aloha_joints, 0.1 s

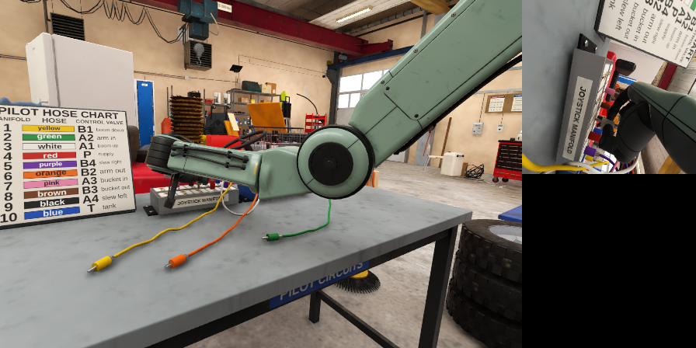R joints -20 35 58 -70 -61 3, 819 31 940, 20 -90 -38, 98 20 5, 2, tips 24 41 128, 26 68 131, 8 55 75, -14 52 66. Torso joints 650. Camera 133 435 1100, 71 -68 -18, -69 -73 4
[-0.347, 0.618, 1.011, -1.225, -1.065, 0.059, 0.01, 0.024, 0.041, 0.128, 0.026, 0.068, 0.131, 0.008, 0.055, 0.075, -0.014, 0.052, 0.066, 0.650]

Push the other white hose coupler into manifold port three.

[-0.347, 0.618, 0.996, -1.234, -1.060, 0.076, 0.00, 0.026, 0.051, 0.124, 0.026, 0.057, 0.125, 0.008, 0.055, 0.074, -0.014, 0.053, 0.066, 0.650]
